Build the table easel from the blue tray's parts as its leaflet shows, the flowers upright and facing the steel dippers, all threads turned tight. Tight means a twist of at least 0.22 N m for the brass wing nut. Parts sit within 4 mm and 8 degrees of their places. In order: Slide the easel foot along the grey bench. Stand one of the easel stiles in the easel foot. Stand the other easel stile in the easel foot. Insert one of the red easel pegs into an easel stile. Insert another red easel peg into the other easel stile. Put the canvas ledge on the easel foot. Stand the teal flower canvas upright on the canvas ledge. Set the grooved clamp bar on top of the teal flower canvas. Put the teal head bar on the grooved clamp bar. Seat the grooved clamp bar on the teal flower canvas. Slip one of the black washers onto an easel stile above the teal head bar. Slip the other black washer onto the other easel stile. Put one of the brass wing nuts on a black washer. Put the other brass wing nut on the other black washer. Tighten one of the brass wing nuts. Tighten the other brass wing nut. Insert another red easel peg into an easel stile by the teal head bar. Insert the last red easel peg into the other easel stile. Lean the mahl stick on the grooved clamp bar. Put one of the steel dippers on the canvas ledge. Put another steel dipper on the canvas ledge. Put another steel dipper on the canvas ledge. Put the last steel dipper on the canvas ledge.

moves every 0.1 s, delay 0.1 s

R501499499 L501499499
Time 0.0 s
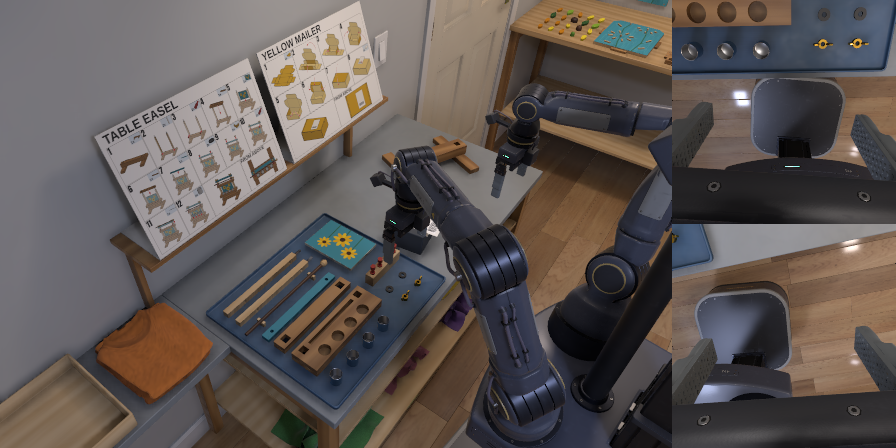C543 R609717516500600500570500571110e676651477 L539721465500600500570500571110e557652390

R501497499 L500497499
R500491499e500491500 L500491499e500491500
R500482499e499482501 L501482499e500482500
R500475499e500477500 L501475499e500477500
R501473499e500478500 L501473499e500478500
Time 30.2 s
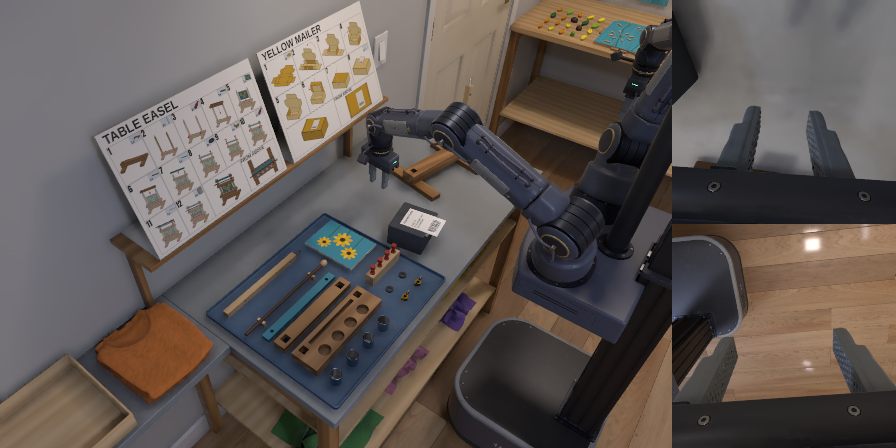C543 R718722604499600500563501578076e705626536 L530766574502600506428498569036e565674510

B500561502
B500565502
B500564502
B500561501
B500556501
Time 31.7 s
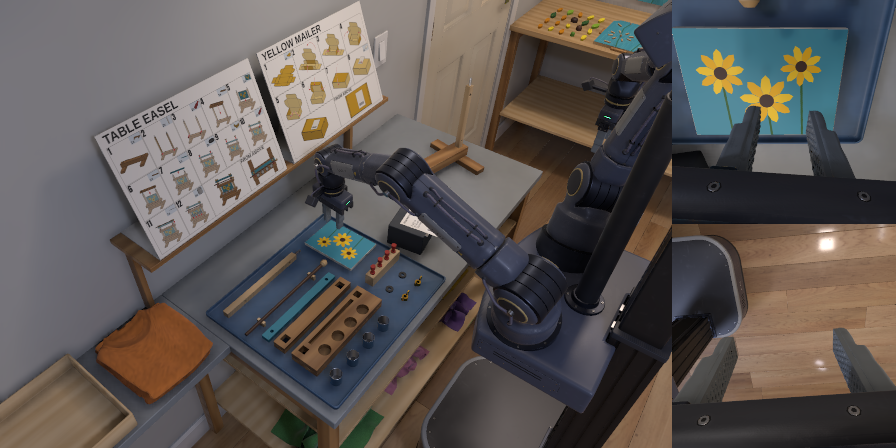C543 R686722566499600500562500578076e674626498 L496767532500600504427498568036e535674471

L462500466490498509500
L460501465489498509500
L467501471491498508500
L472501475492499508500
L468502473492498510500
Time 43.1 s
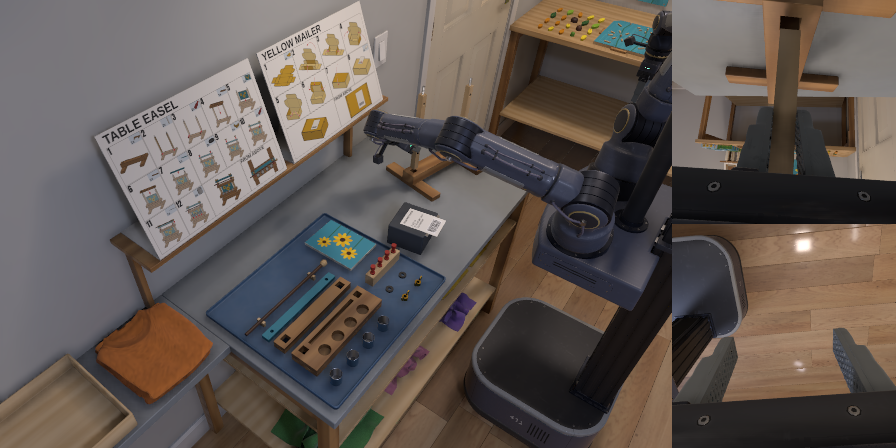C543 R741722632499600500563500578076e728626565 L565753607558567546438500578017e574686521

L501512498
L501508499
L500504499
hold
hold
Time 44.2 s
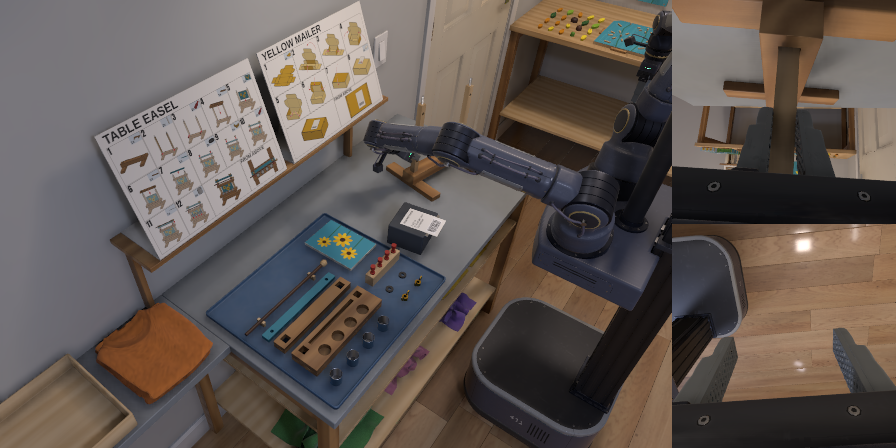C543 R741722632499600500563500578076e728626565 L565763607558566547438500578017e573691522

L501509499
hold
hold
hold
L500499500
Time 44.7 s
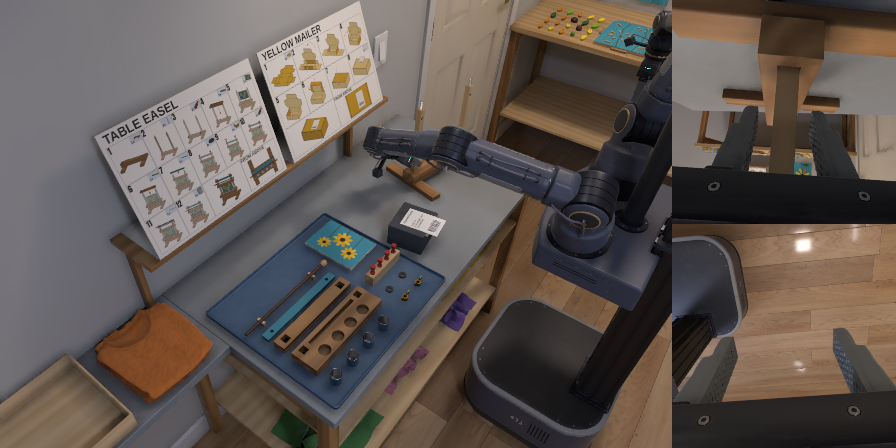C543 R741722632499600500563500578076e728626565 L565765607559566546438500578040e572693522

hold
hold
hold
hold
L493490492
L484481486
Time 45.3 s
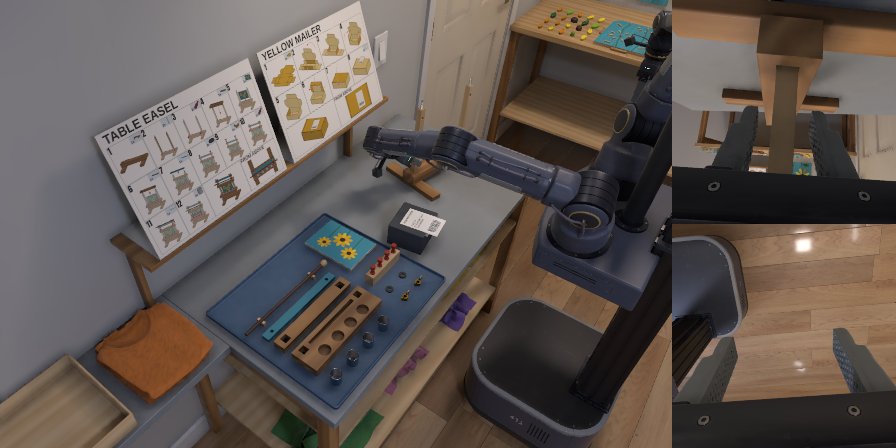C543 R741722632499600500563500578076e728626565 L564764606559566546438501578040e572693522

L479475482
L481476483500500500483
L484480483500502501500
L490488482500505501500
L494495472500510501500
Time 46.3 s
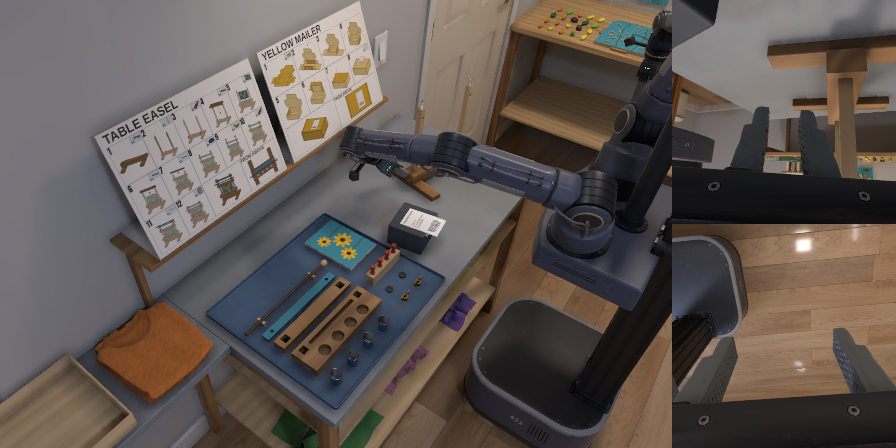C543 R741722632499600500563500578076e728626565 L551755572567570525467498594023e569690511

L496505457500515502500
L496504466500513501500
L496504465499513502500
L494505459499515502500
L493506452500517502500
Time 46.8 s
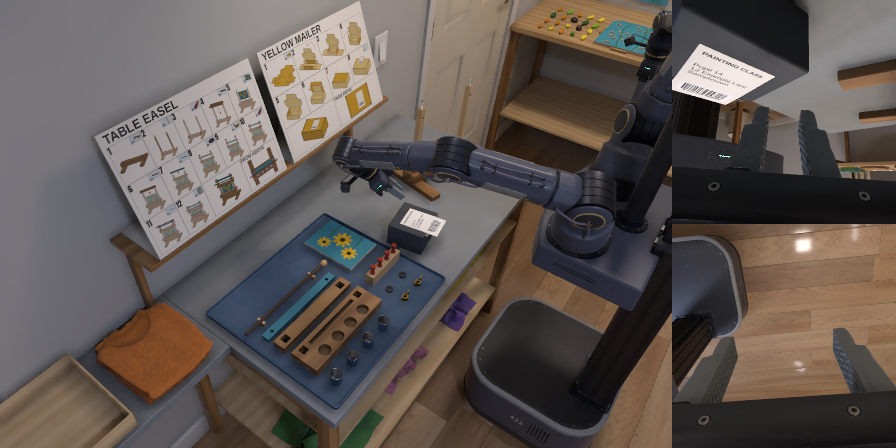C543 R741722632499600500563500578076e728626565 L548758552569572507492497600023e568690506

L492508446500519502500
L493508446499519502500
L493508446498519502500
L495508455499517501500
L497507464499514501500
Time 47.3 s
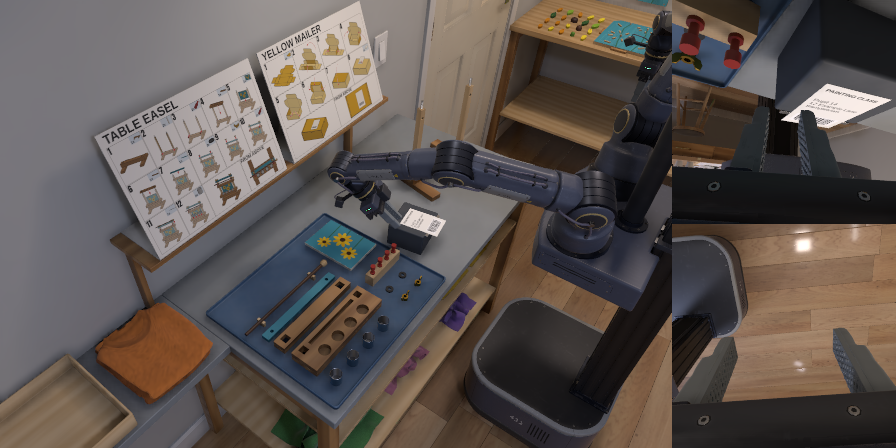C543 R741722632499600500563500578076e728626565 L544762525566574484525498597023e568688499

L498506476499511501500
L499504485499508501500
L500503493
L500500498500502500500
hold
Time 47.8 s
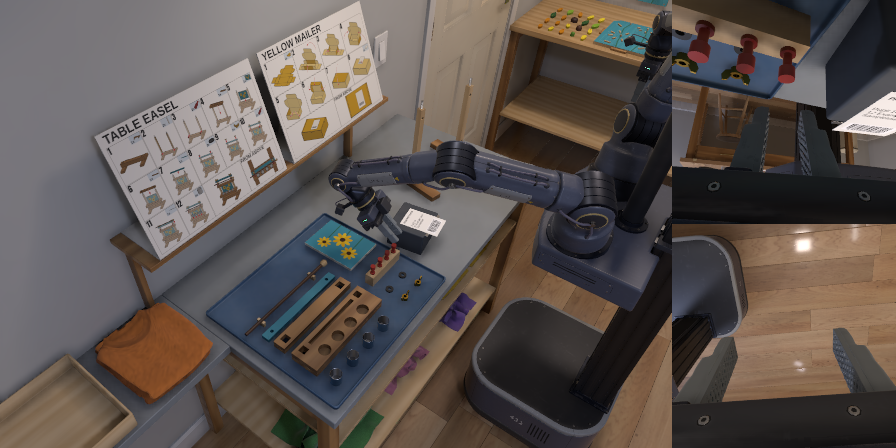C543 R741722632499600500563500578076e728626565 L543765518563574475537499593023e568688498

L501499500500500500500
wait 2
L501511500
L501523500
L501527499
L501523499500500501500e496516500
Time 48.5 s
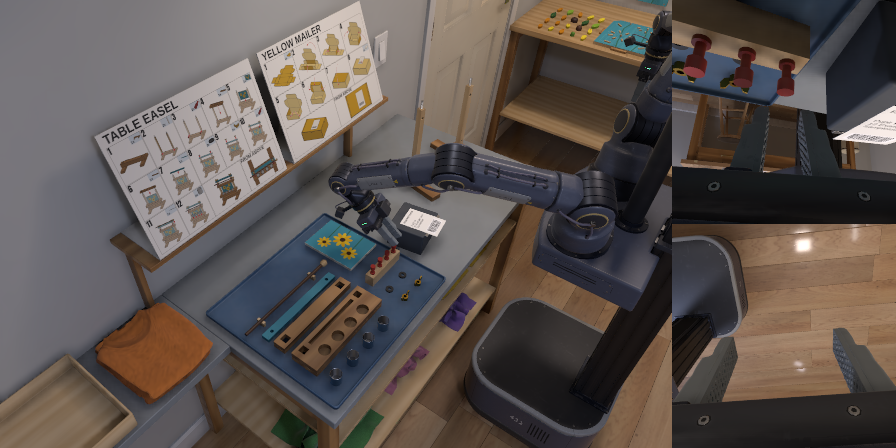C543 R741722632499600500563500578076e728626565 L543771518563574475537499593023e567692499

L501514500e498510499
Le499504499
hold
L501499499500500500477
hold
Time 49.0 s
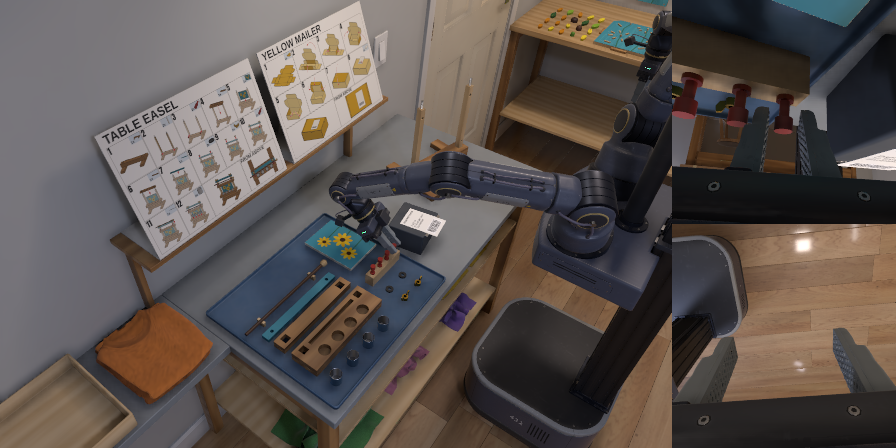C543 R741722632499600500563500578076e728626565 L543776518562574475537500593023e566695499

hold
hold
hold
hold
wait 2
L501488500
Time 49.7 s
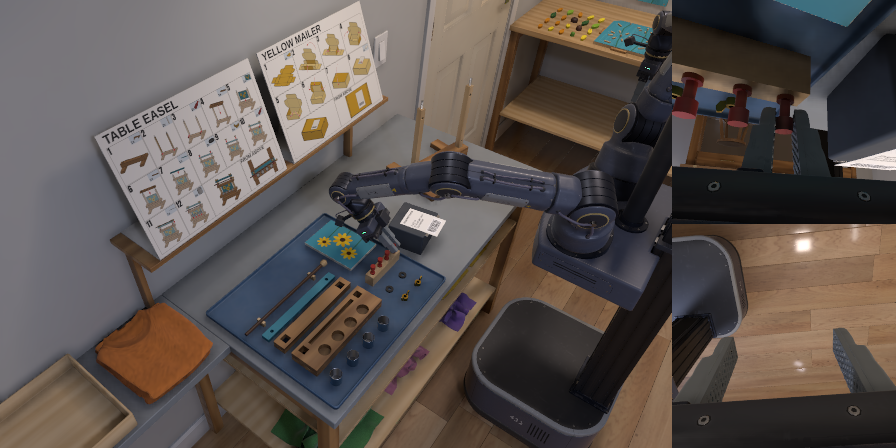C543 R741722632499600500563500578076e728626565 L543776518562574475537500593013e566695499

L501478500
L501472500
L502474501500500501500
L506474507503500505500
L513476513505501509500
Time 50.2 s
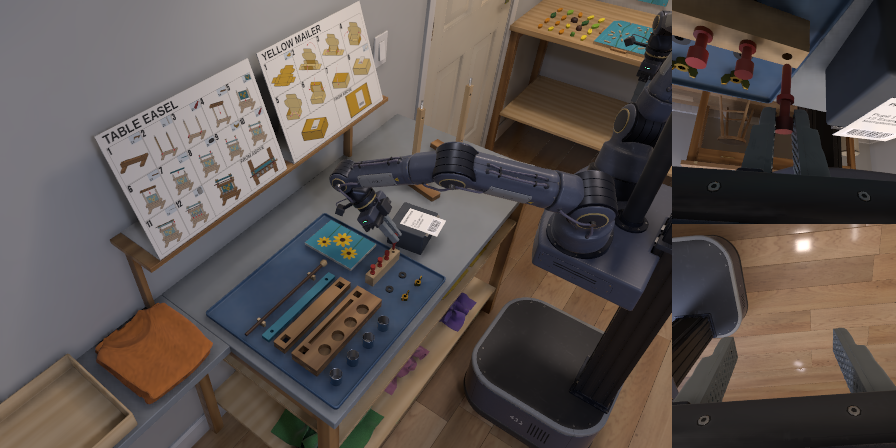C543 R741722632500600500563500578076e728626565 L544764519560576476537500593013e569684496

L521474522507502513500
L527474530508503515500
L531476537509504516500
L532481539509504516500e526461495
L533486541509505516500e524468498
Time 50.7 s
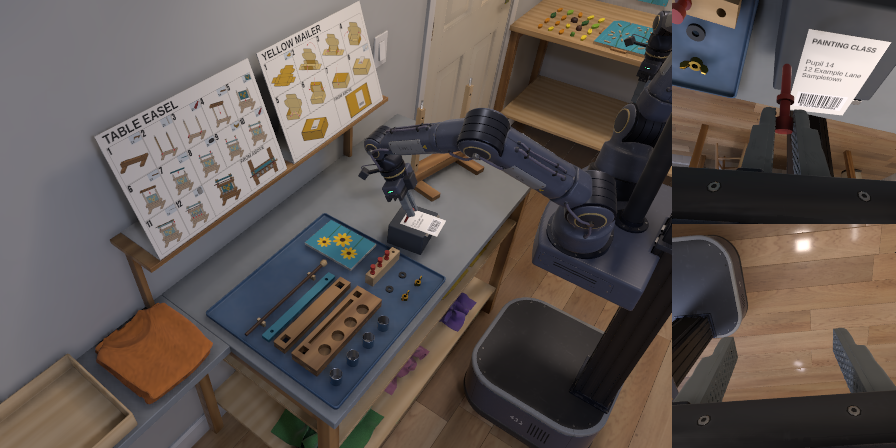C543 R741722632500600500563500578076e728626565 L557752535536592486543497590013e581659492

L532491541508505516500e521474503
L532495543509506516500
L533498545510506516500
L532501544509506515500
L532503545509506514500
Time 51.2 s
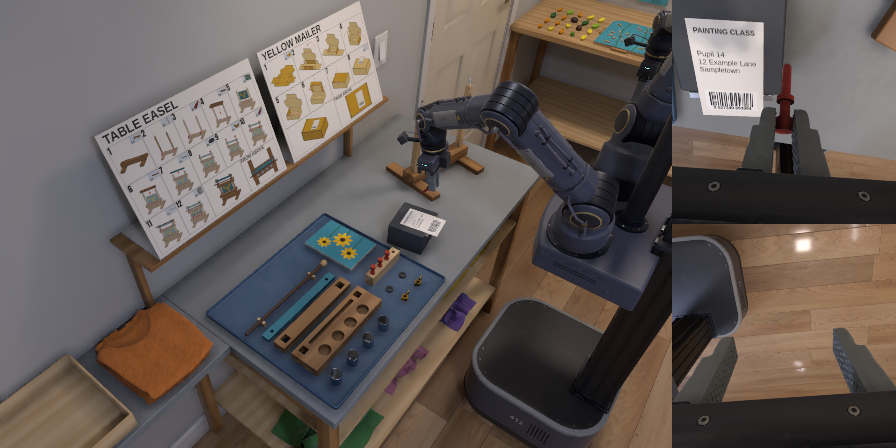C543 R741722632500600500563500578076e728626565 L574750558507600499553497585013e591648497

L531505545510507514500
L531507545510507514500
L531509545510506514500e513497534
L530511545510506513500
L530512546511506513500
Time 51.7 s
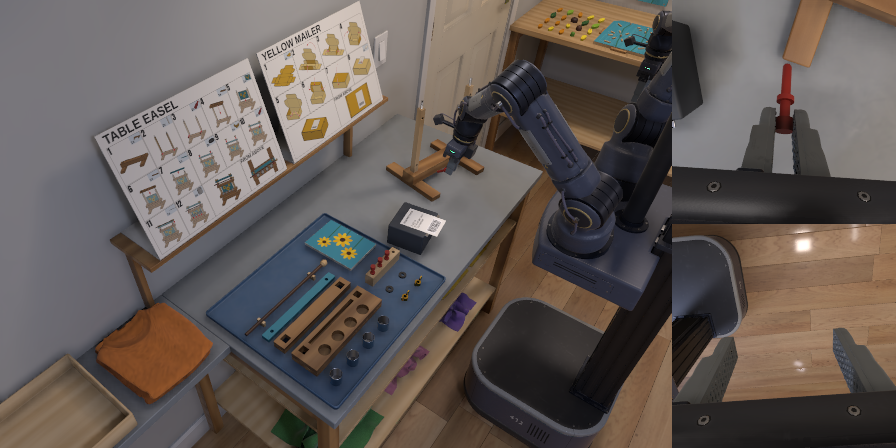C543 R741722632500600500563500578076e728626565 L590755582484597517564497577013e598645514

L529512544510506512500
L529514544510506512500
L529515546511506512500e535507552
L527515545511505512500e535513549
L527516545512505512500e533519547
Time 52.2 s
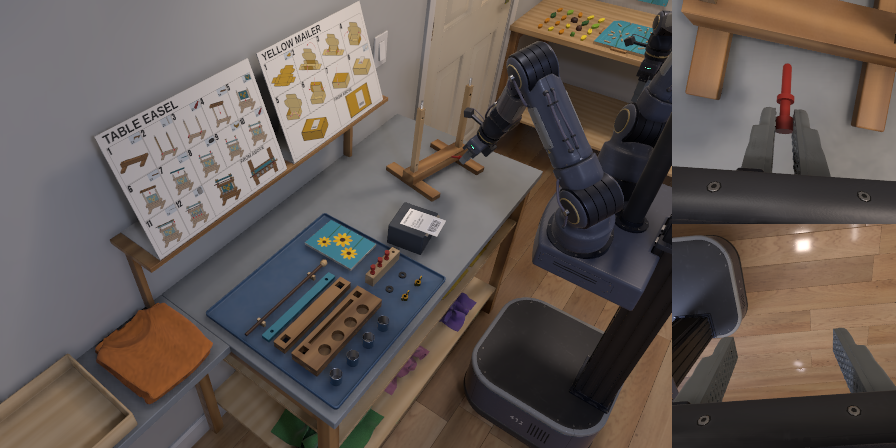C543 R742722632500600500563500578076e728626565 L606762606467587537572498569013e615648539

L525517544512504511500e529524543
L523515542512504511500
L518513535510504510500
L512509527509503508500
L505505519507502507500
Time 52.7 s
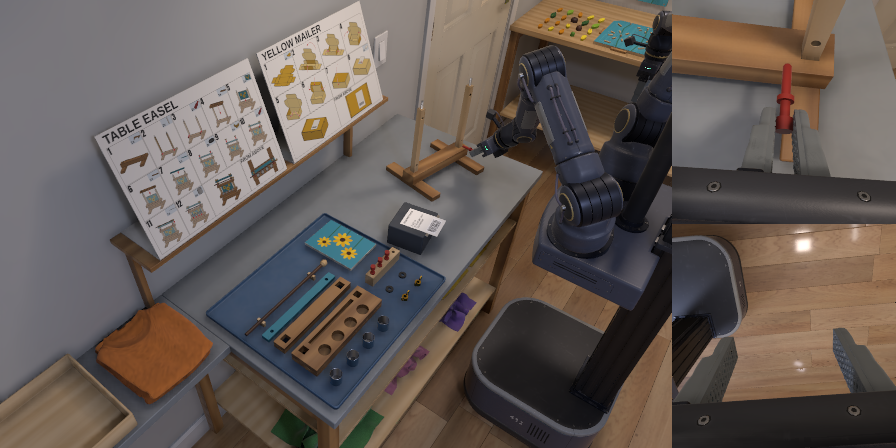C543 R742722632499600500563500578076e728626565 L617770625457572554577499563013e627661557

L503503514506501506500
L502501507
hold
hold
L499499499
L499499500500501500508
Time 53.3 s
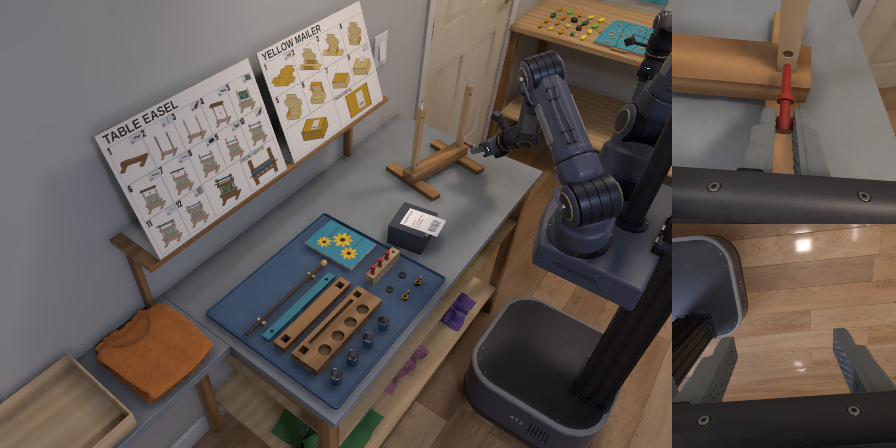C543 R742722632499600500563500578076e728626565 L618771629454567558578500563013e629664560

L496498503
L493498506
L492498508
L492499508
L492499509500500500508
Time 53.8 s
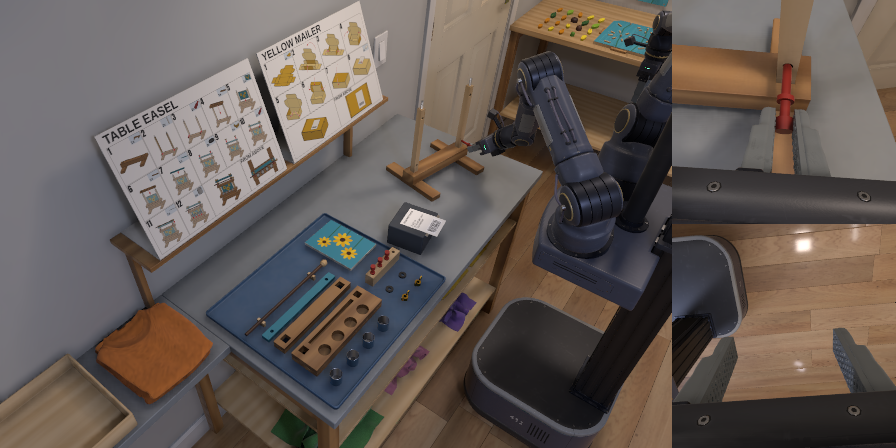C543 R742722632499600500563501578076e728626565 L616771632454567558578500562013e627665560

L492499509
L492499509
L493499508
L495499505
hold
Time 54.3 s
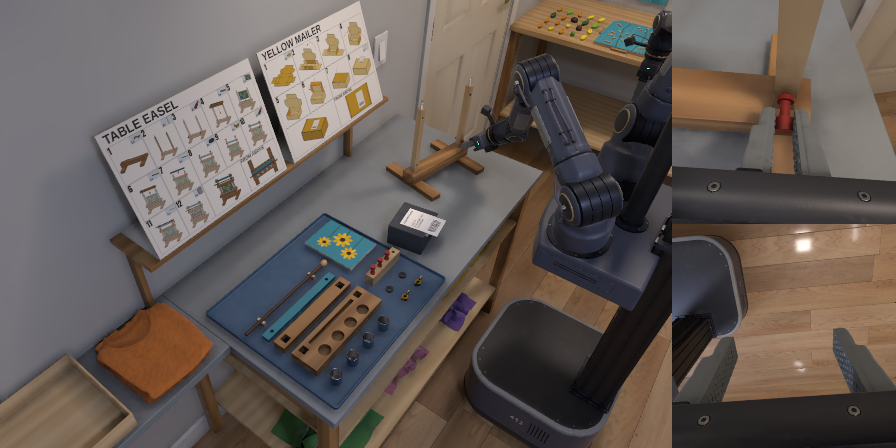C543 R742722632499600500563501578076e728626565 L612771637454567558578500562013e626667561

hold
L499499499500500500500
hold
hold
L499499499500500500514
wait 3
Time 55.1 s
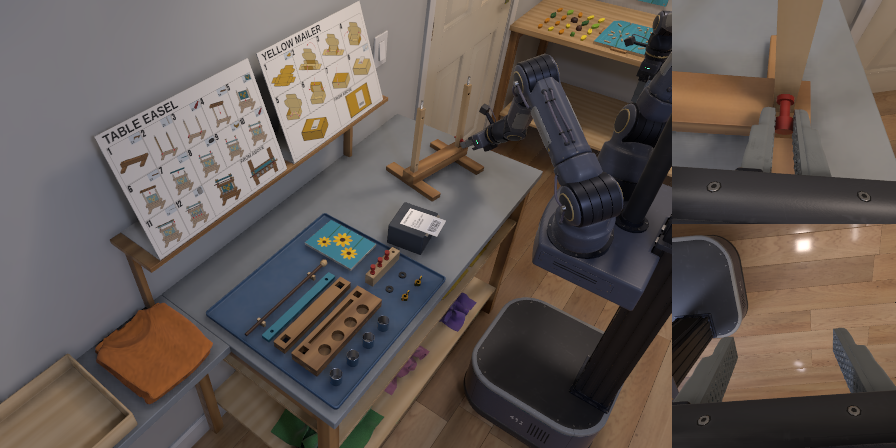C543 R742722632499600500563501578076e728626565 L612771638454568558579500562020e626667561

hold
hold
L502498497
L507490491
L511483484500500500496e507481490
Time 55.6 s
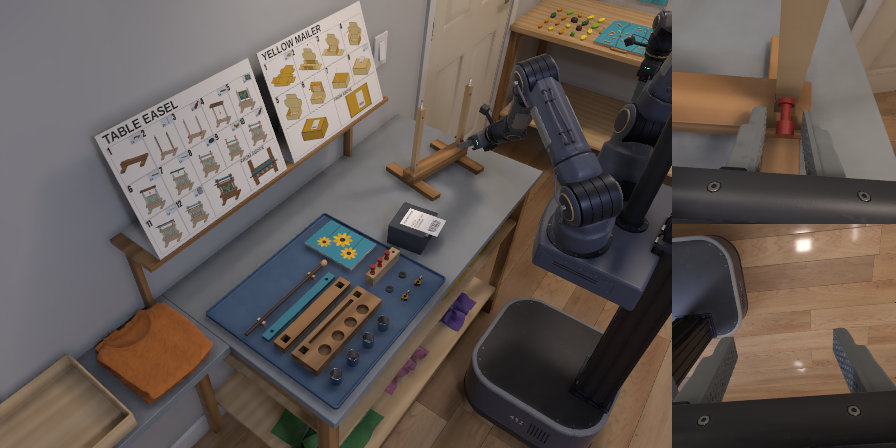C543 R741722632499600500563501578076e728626565 L613770636454568558579500562027e626665560

L508485482498499498500
L502490482496498495500
L491494473492496491500
L482496460490495488500
L476496452489495487500
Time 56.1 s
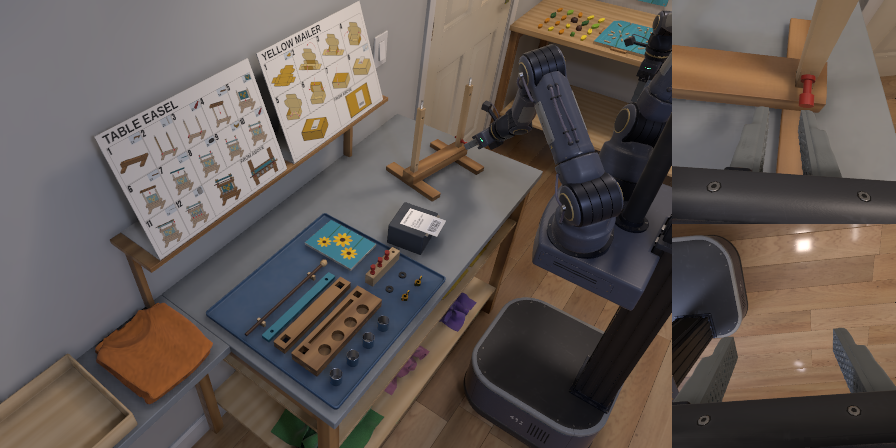C543 R742722632499600500563501578076e728626565 L611765624460578548575498566023e623655551

L472496448488494487500
L471497449488494488500
L470498448488494488500
L470498449489494488500
L468498448488494487500
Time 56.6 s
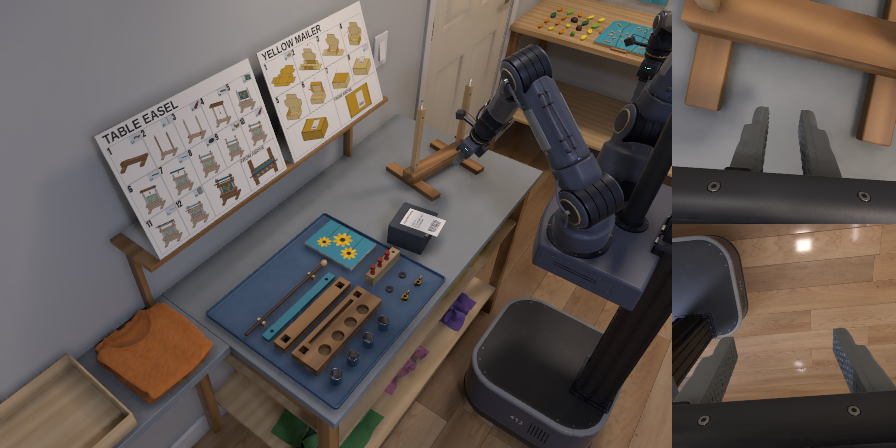C543 R742722632499600500563501578076e728626565 L595763597475593527567497574023e605649531

L469498450488495487500
L470498452489494487500
L474499459491495488500e474510466
L478500466492496490500e480510473
L481500470493496491500e485509479
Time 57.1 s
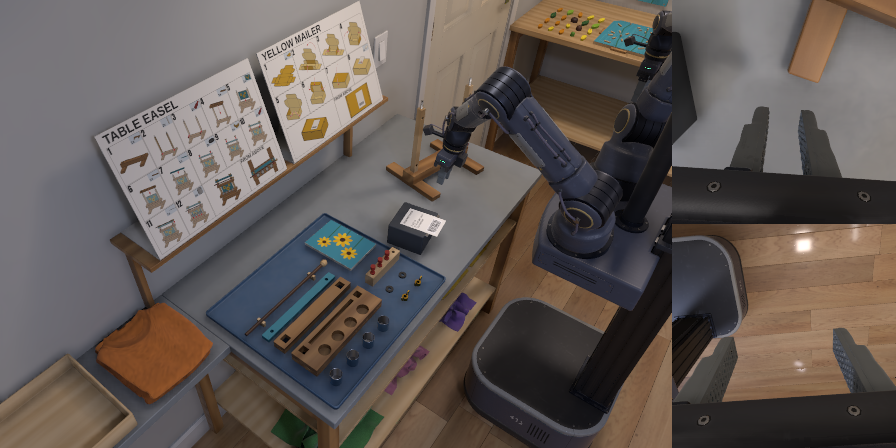C543 R741722632499600500563501578076e728626565 L580763575495600508559497580023e589653512

L481499470493496491500e487509480
L475499462492495489500
L470500456491495486500
L469500453491495485500
L469500452491495485500
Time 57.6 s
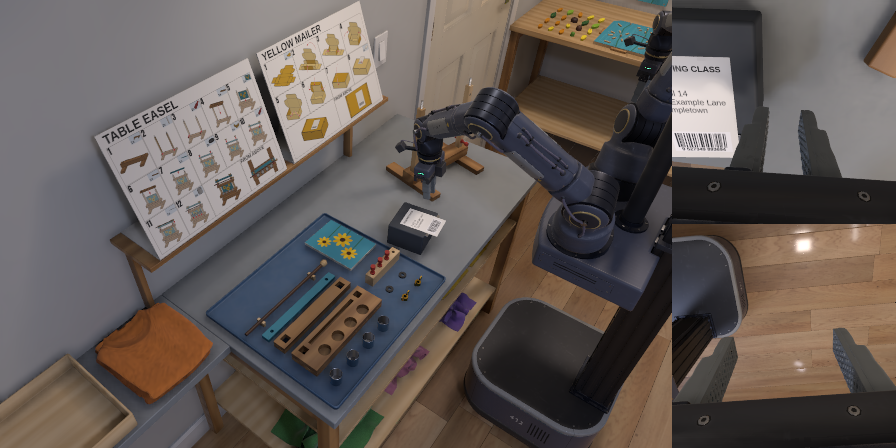C543 R741722632499600500563500578076e728626565 L566763555516598494552497586023e582659500

L470500453491495486500
L469501452492495485500
L469501452492495485500e483528487
L470501453492496486500
L471501454493496487500
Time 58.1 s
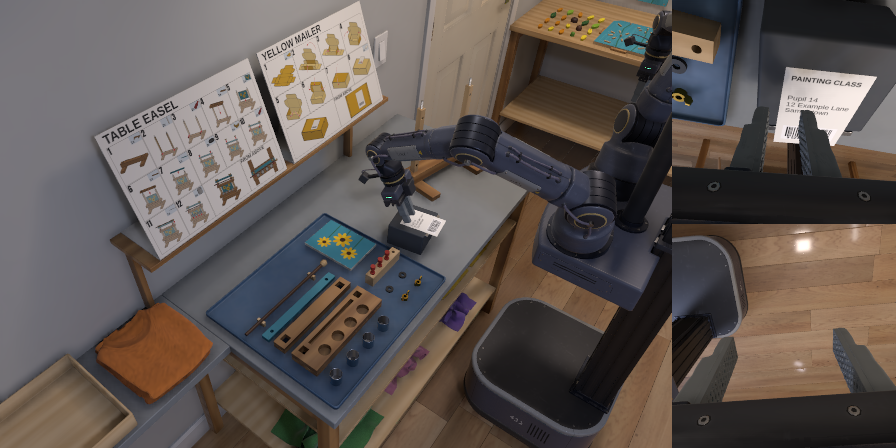C543 R741722632499600500563500578076e728626565 L550763531542589482543497590023e574672494

L472501455493496487500
L478501462494497489500
L483501470495498491500
L489501479495499493500
L493502485495499494500
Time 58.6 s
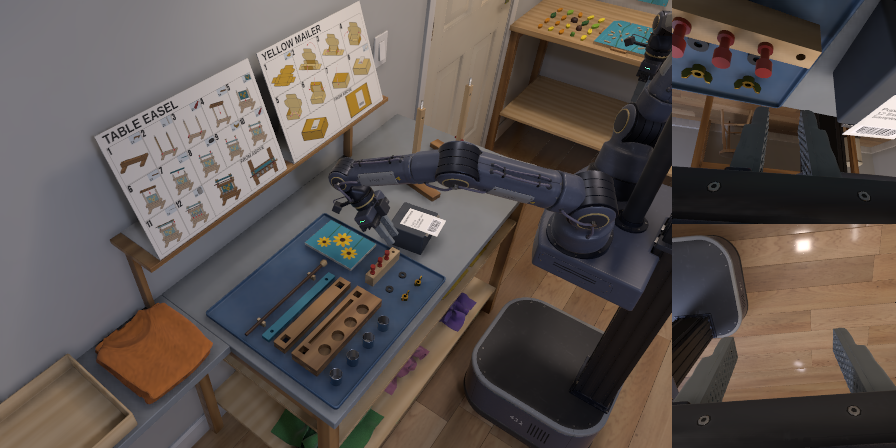C543 R741722632499600500563500578076e728626565 L538764513560577477538498593023e568687495

L497501492497499496500
hold
hold
hold
hold
hold
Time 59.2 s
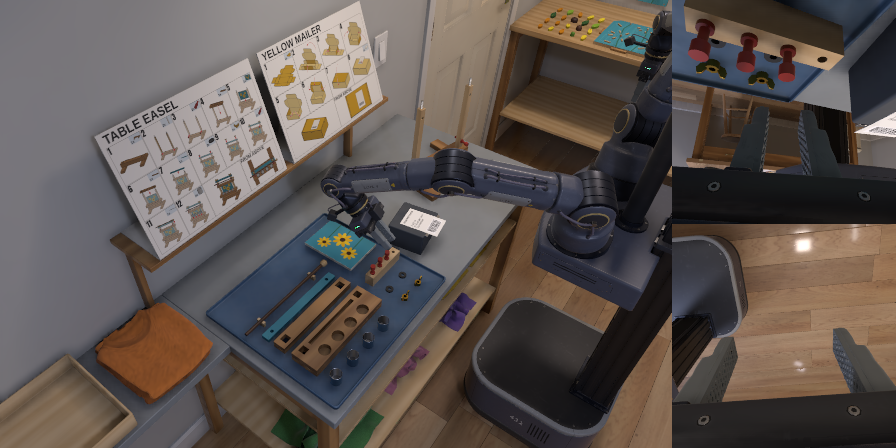C543 R741722632499600500563500578076e728626565 L537764511563574475537500593023e567691496

L500500500500504500500
L500501499500508500500
L500503499500510500500
L500506499500510501500
L500513499500507501500
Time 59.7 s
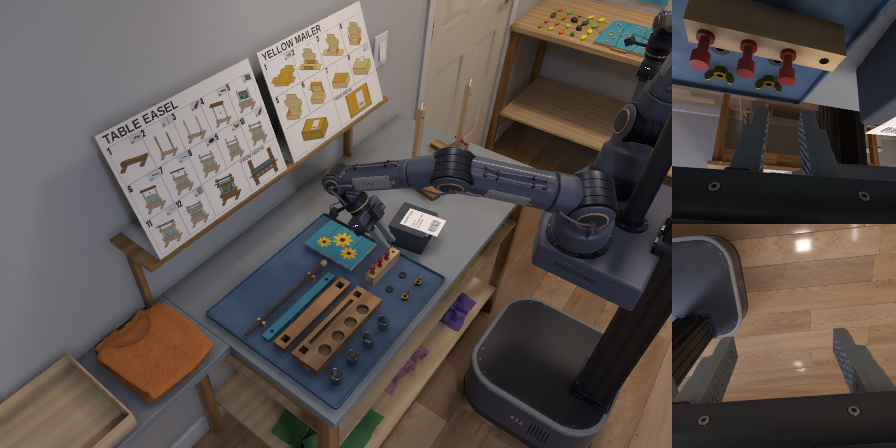C543 R741722632500600500563500578076e728626565 L537766511559574468549500587023e567691498

L501520500
L501523499
L500520499
L501511500
hold
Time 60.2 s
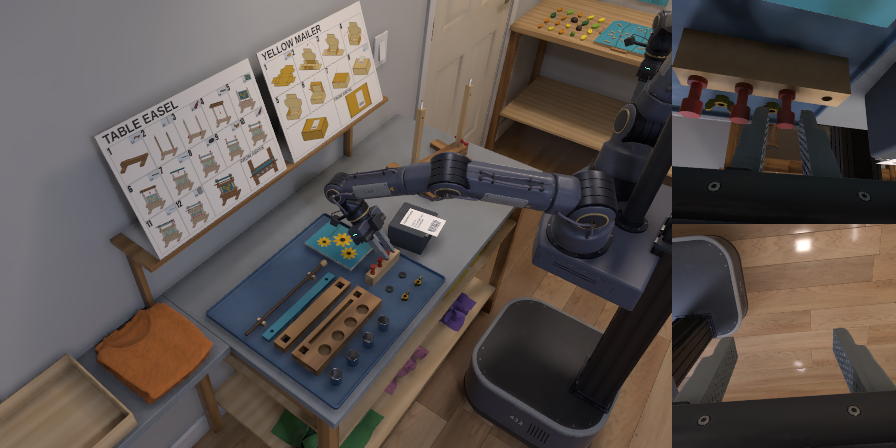C543 R741722632499600500563500578076e728626565 L537776511558574466551500586023e566697500

hold
L500499500500500500477
hold
hold
L501499499
